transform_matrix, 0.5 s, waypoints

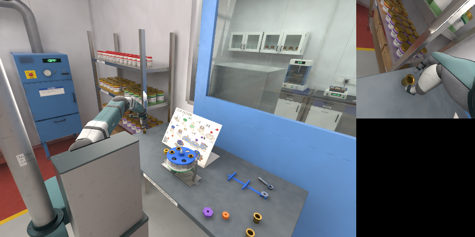R 514 -615 52, 0 1 -100, 58 -82 -1, 28, tips 15 17 125, 15 76 126, 6 44 74. Base. Camera -570 170 729, 61 -68 -40, -73 -68 5
matrix: 0.817 0.577 -0.002 0.514 0.577 -0.816 0.005 -0.615 0.001 -0.006 -1.000 0.052; gripper: 0.028; thumb: 0.015 0.017 0.125; index: 0.015 0.076 0.126; middle: 0.006 0.044 0.074
base: 0.000 0.000 0.000

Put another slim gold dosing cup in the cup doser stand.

matrix: 0.817 0.577 -0.003 0.514 0.577 -0.817 0.003 -0.615 0.000 -0.004 -1.000 0.039; gripper: 0.014; thumb: 0.015 0.026 0.125; index: 0.015 0.064 0.126
